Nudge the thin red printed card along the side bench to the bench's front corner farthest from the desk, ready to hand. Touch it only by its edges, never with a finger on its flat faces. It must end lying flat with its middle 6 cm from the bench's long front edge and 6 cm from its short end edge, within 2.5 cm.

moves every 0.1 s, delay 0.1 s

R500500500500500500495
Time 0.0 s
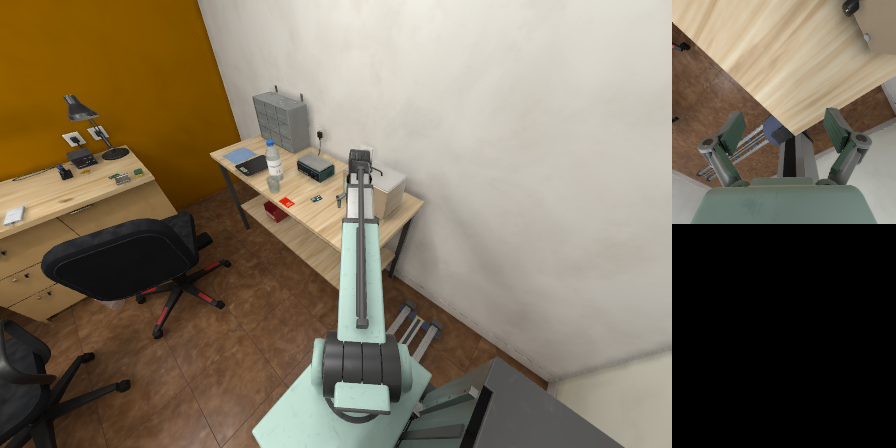C545 R515657434493600505599506513096e517604406

R495501503501499500500
R488502507501498500486
R476503514503496501500
R466505520504494502489
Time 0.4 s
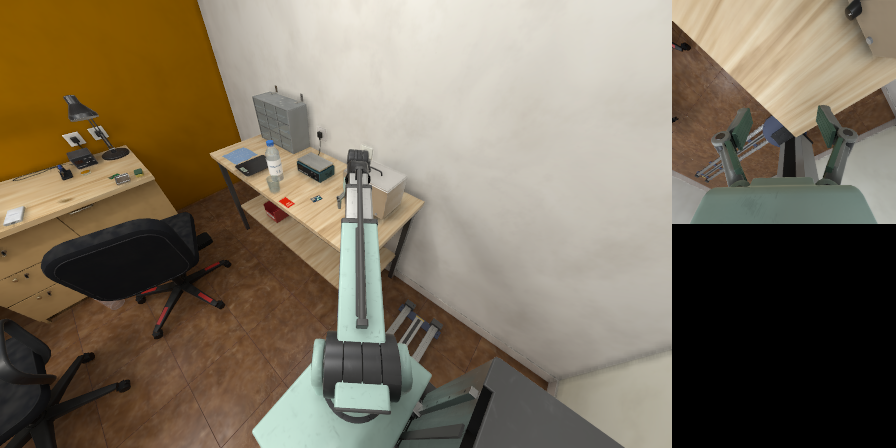C545 R511658436493600507599506514082e514605408

R456506526505491502500
R448508531506490502486
R443508534507489502500
R442509536507489503487
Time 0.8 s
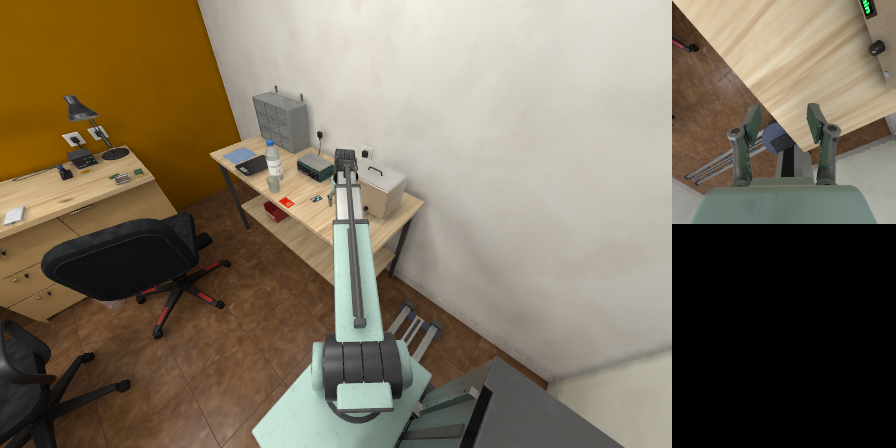C545 R498660444490599511597507523058e506606412

R442510536507489503500
R442511537507489503488
R442511537507489503500
R442512537507489503487
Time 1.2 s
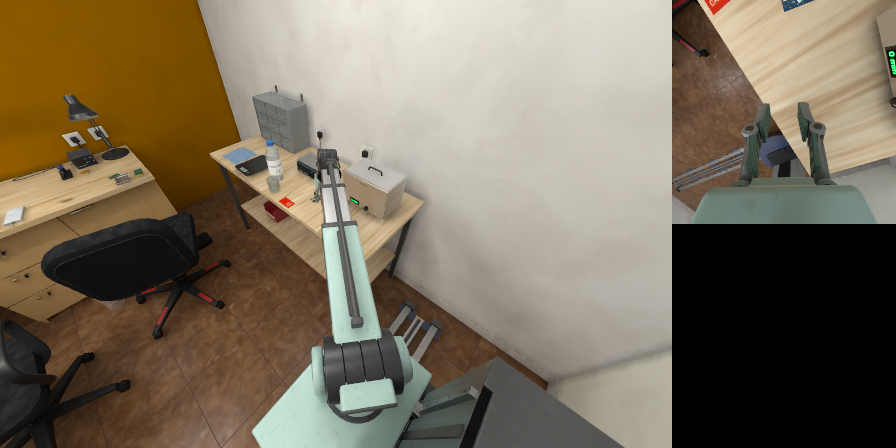C545 R480663456486598517593507536035e493609420

R443513537507489503500
R443514537507489503497
R444516538508489503500
R444518538508488503500
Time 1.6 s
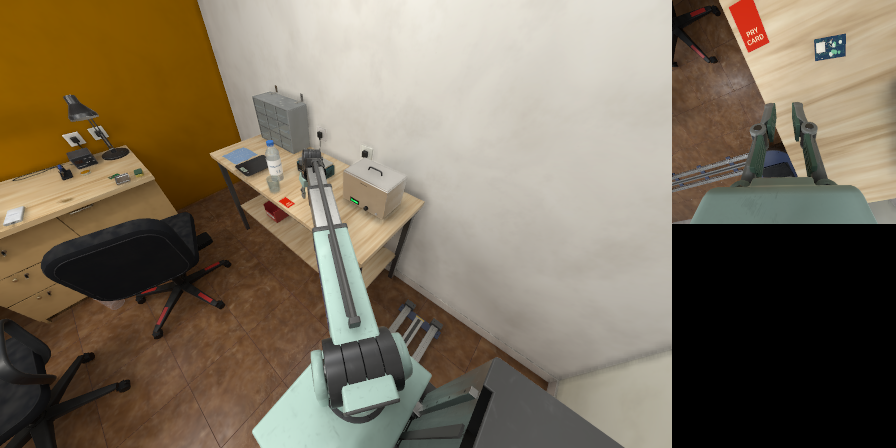C545 R461667468481596522588507548021e479614430

R445520538507488503500
R446520538507489503500
R448523538507489502500
R449526538507489502500
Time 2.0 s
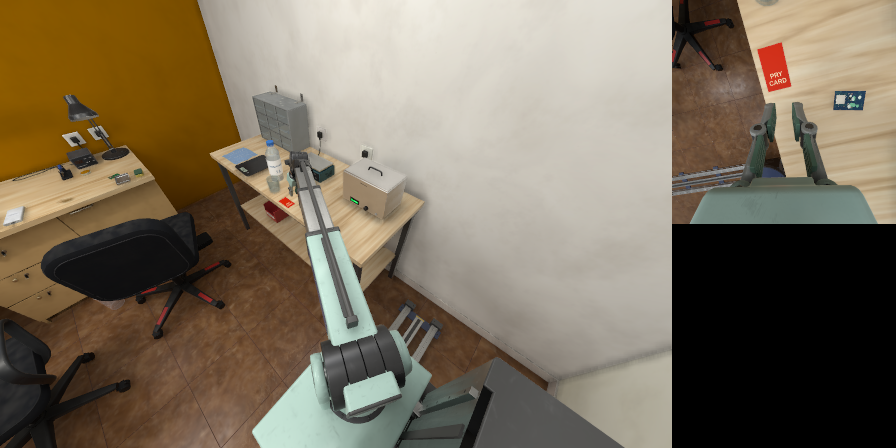C545 R443674480475593527581505559021e466620440

R453528536507489503500
R458529532506490503500
R466527527506492502500
R473524521505493502500
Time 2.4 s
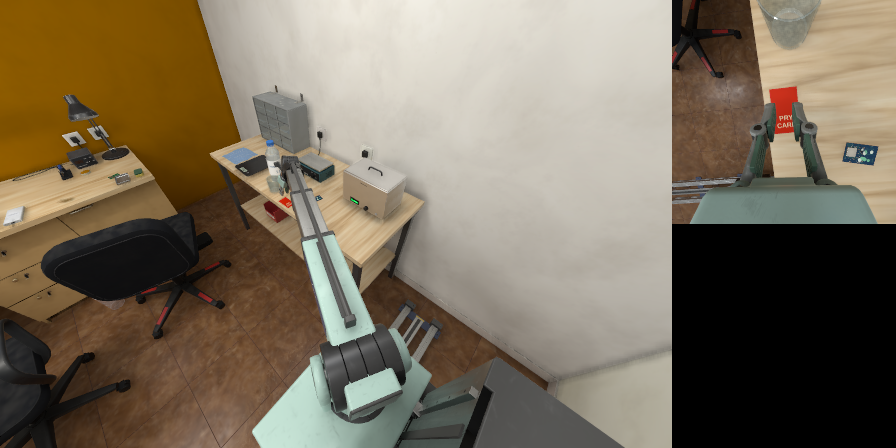C545 R428683492469590530573502569021e455629450

R481520516504495501500
R488515511502496501500
R493510507
hold
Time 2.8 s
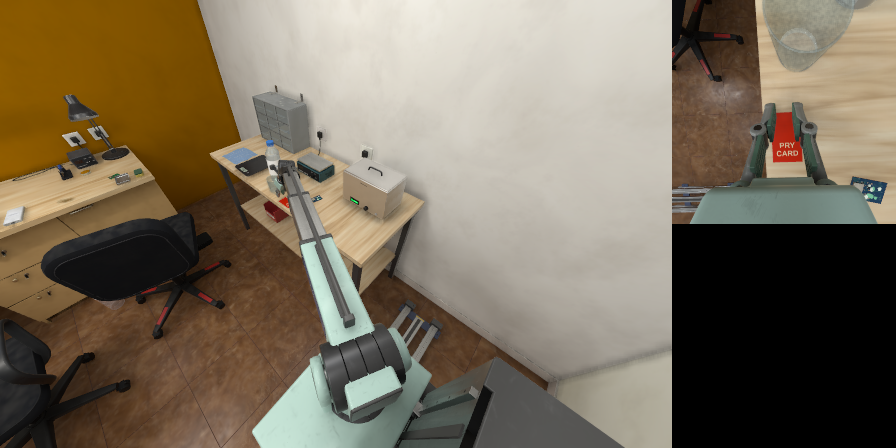C545 R422689497466589531568500573021e449637456

hold
R499500500501500500500
hold
R500500500
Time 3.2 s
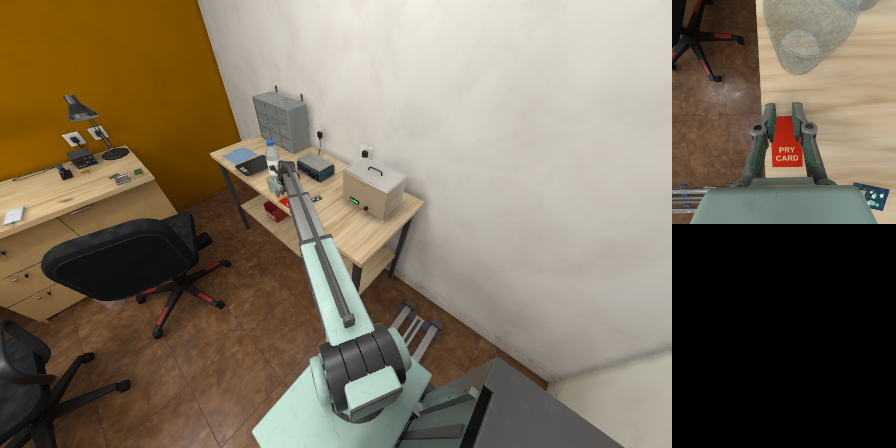C545 R421690498466588532568500573021e449637456

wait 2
R499502501
R498504502
R498506503
R498506503
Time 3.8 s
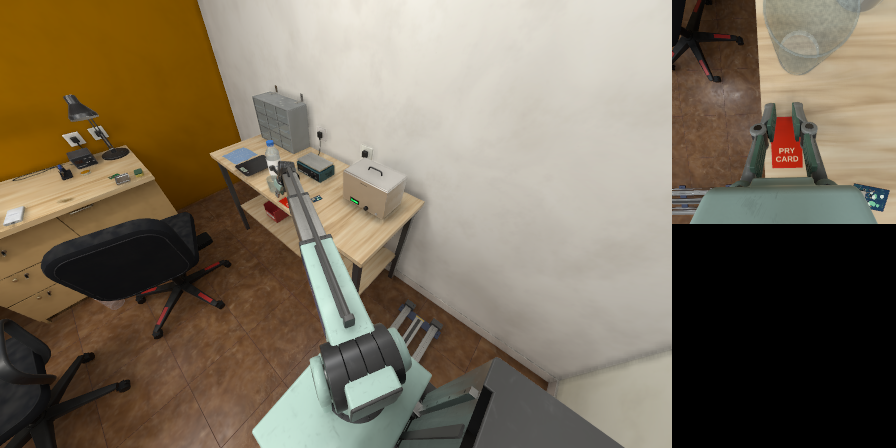C545 R421690498466588532568500573021e448638456

R498506503500499500500
R497506503
R498507502
R499508501
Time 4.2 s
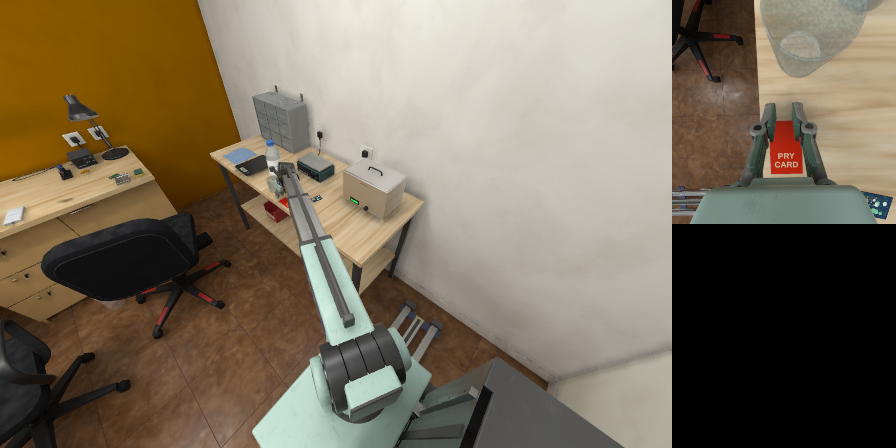C545 R420692499466588532568500574021e448640457

R500508500
R500508500
R500508500
R500508500
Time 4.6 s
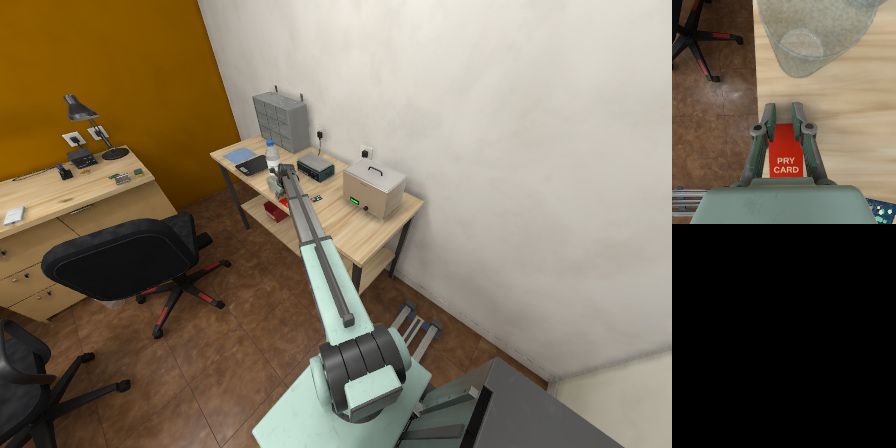C545 R420695499466588532568500574021e448642457

R500500500
hold
hold
hold
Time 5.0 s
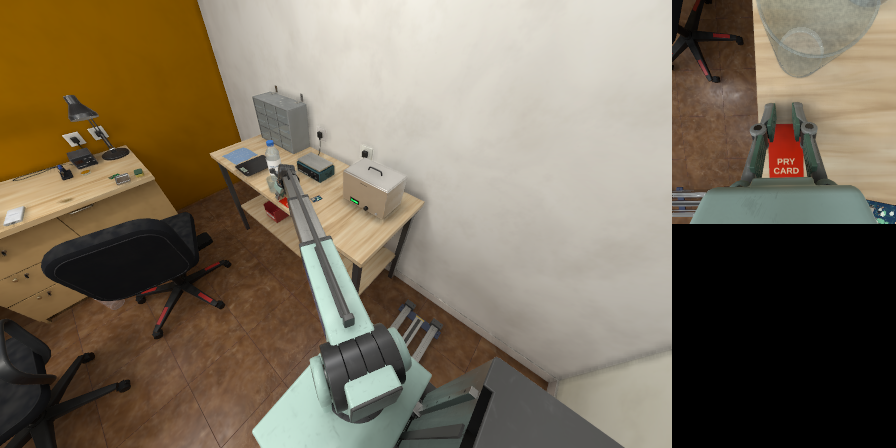C545 R420695499465588532568500574021e448642457

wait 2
R504501498
R508502494
R514502489
R519502484499499500500
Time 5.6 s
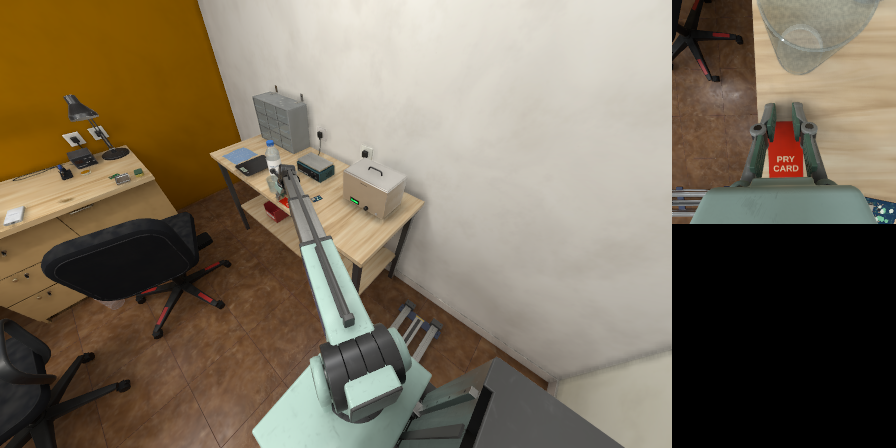C545 R421695498465588532568500574021e448642457

R525502478
R530502473
R536502467499498499500
R540502463
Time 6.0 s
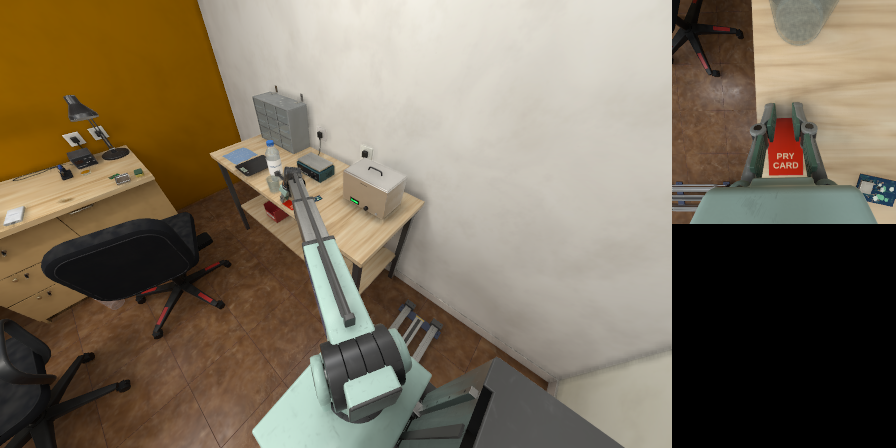C545 R429695491465588531567500574021e455642451

R543502461
R544502460
R545502460499499500500
R545502461499499499500
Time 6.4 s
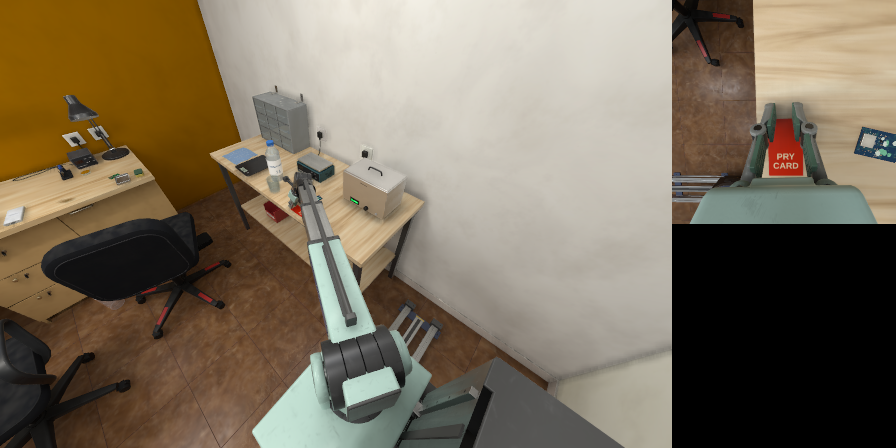C545 R442695479465589530566500575021e467642439

R545502461
R546502461499499499500
R546502461
R546502461
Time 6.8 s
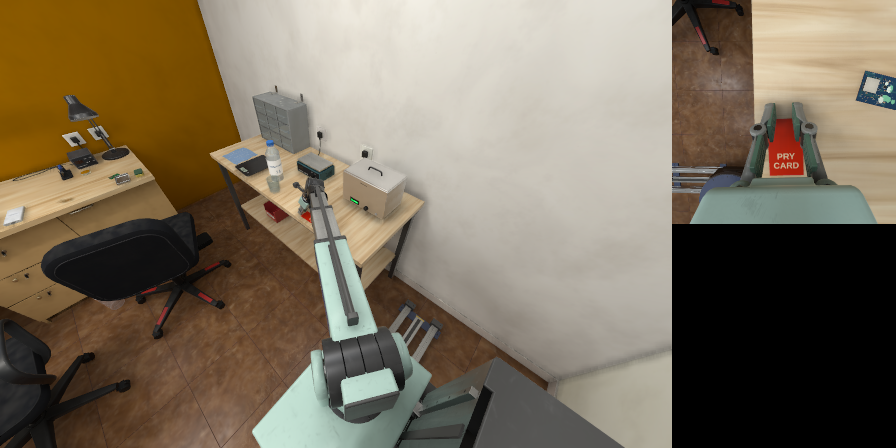C545 R457695467465589530565500576021e480641427

R545502461499500499500
R545502461
R545502461499500499500
R546502461
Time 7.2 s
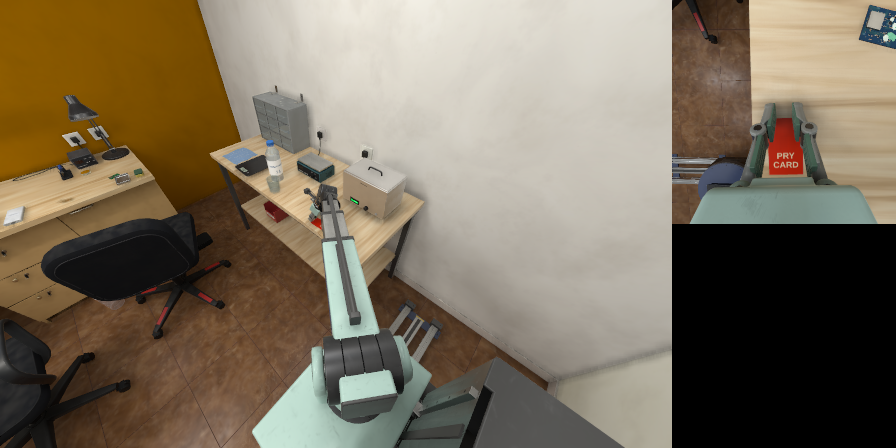C545 R471695454466589529565500576021e492641415

R546501461
R545501461499500499500
R545501462
R545501462499500499500
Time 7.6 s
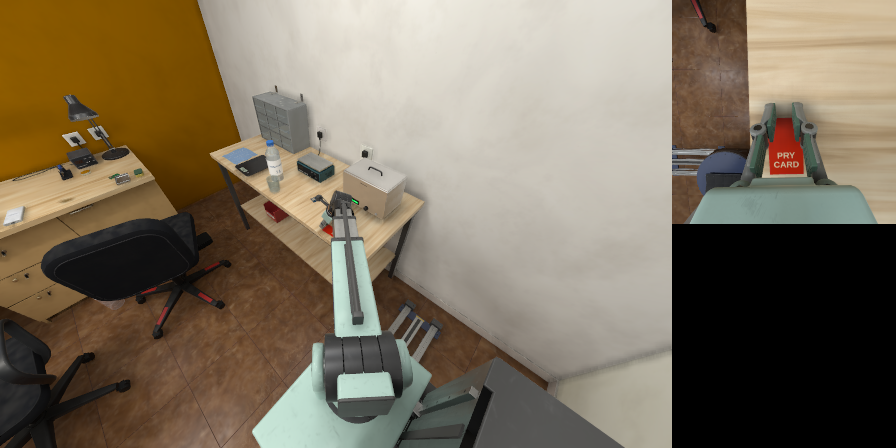C545 R486695442466590529565500576021e504640402

R545501462
R544501463499500499500
R538501468
R531501474499500499500
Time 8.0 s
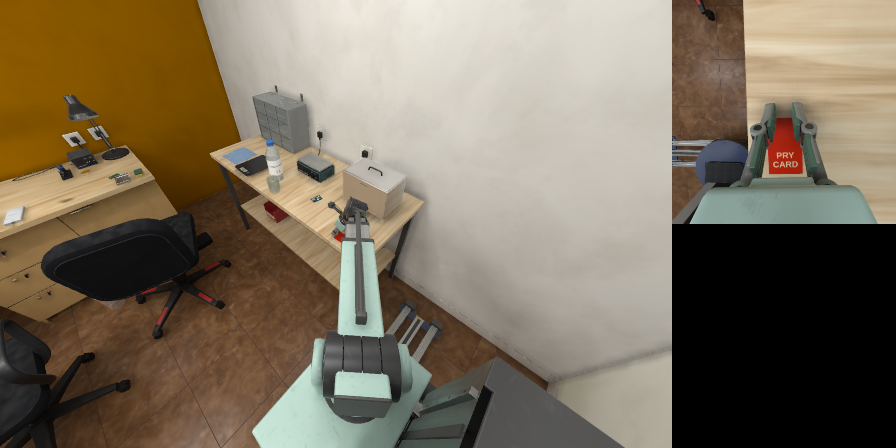C545 R500695430467590528565500576021e516640390

R525501479
R524501480
R524501481
R522501482
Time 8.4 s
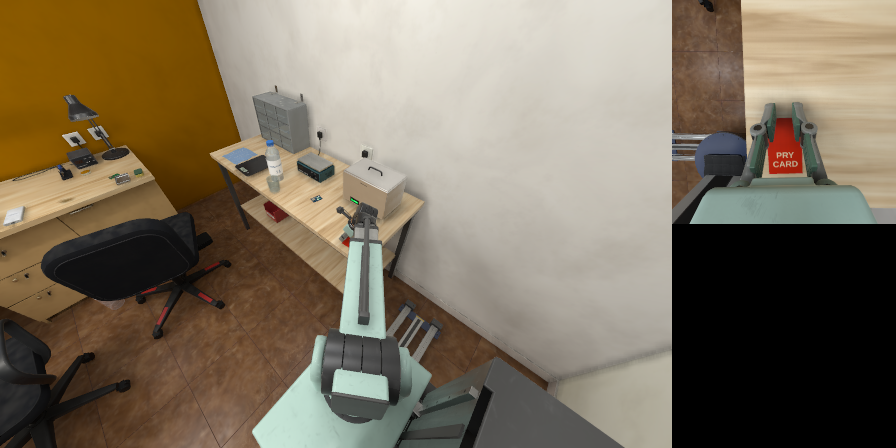C545 R509695422467590528565500576021e523640383

R518501485
R513501489
R509501493
hold
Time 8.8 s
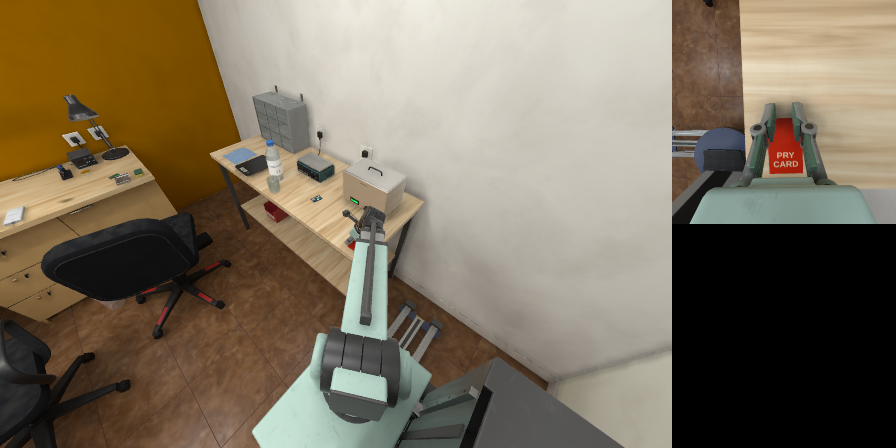C545 R515695418467590528565500576021e528640378

hold
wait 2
R497495502
R494487505499500500527
R491474508
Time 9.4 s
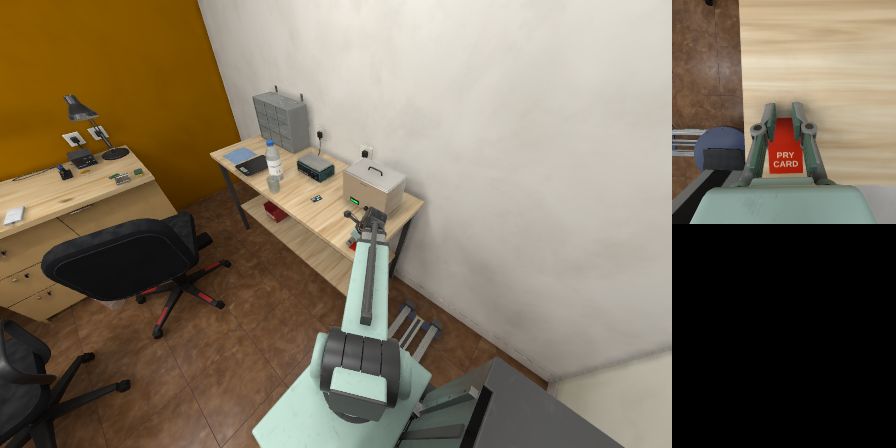C545 R515695417467590527565500576021e529639377

R490461509500500500540
R491449508500500500540
R493442506500500500540
R496443504500500500530
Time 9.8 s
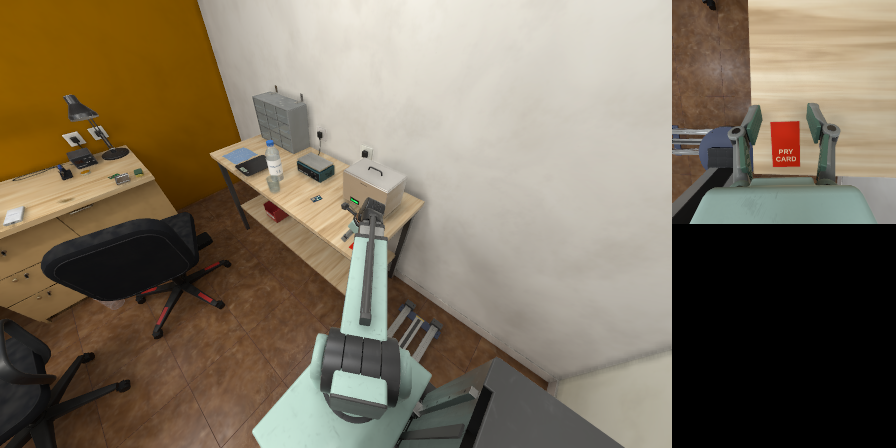C545 R512684419467591527565501576066e527631379

R498449502
R500460500
R500471500
R500483500
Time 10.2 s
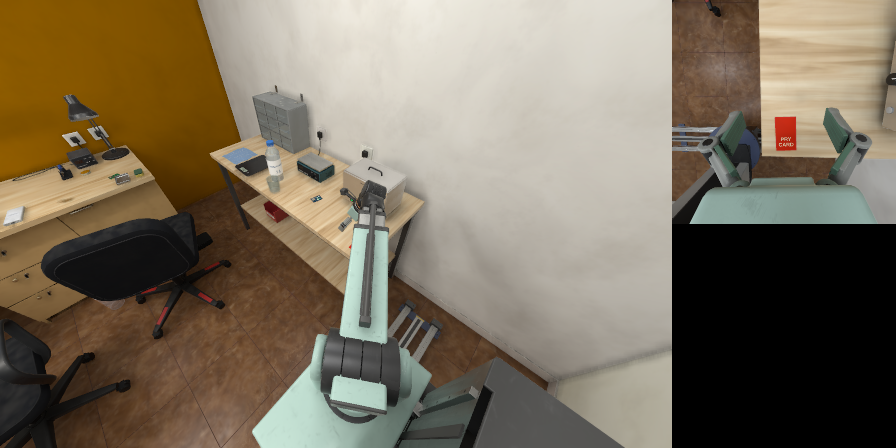C545 R512667420468591527565500576096e526617380

R500492500
hold
hold
hold
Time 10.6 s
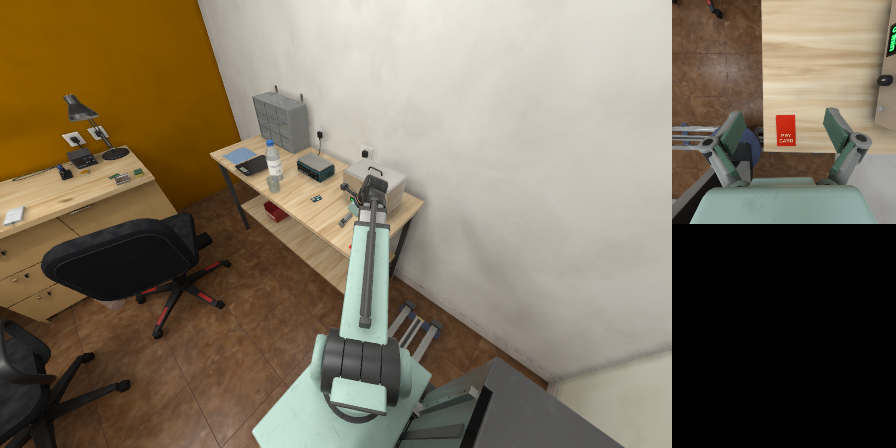C545 R512663420468591527565501576096e526613380

hold
hold
hold
hold
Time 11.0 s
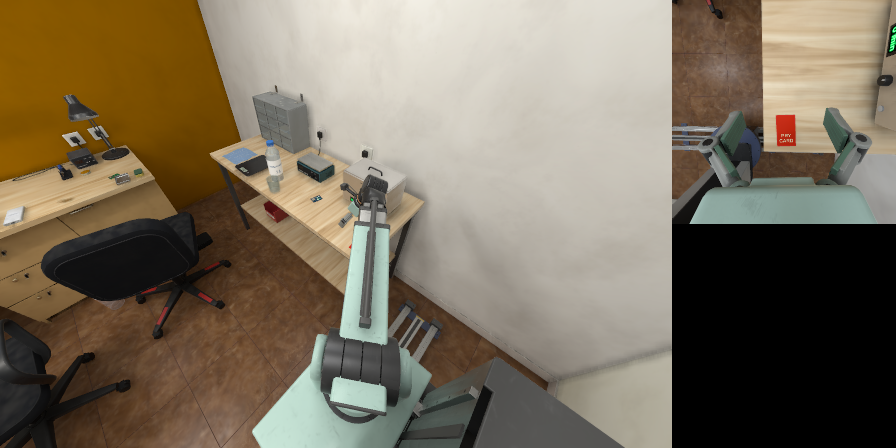C545 R512663420467591527565501576096e526614380

hold
hold
hold
hold
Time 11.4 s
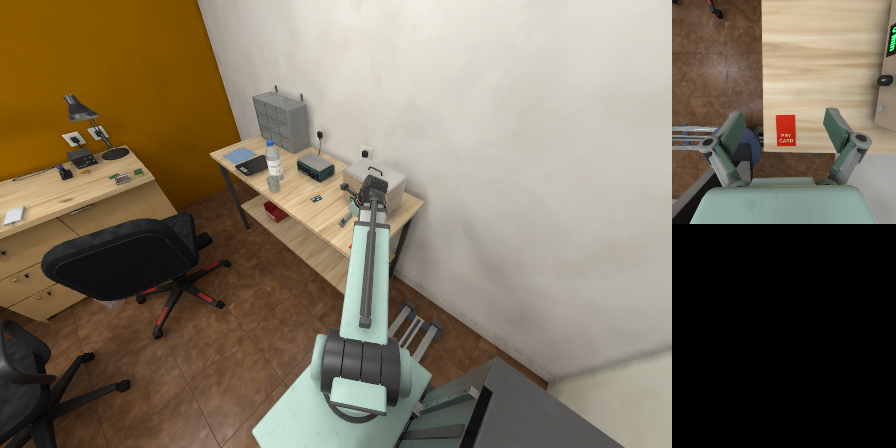C545 R512663420467591527565501576096e526614380

done
